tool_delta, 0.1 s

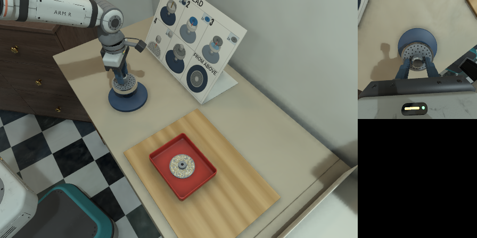R -191 595 575, 0 100 0, -14 0 -99, 38. Camera 709, 1 83 55, 100 -1 0

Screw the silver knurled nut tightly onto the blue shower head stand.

R500500500500500500462
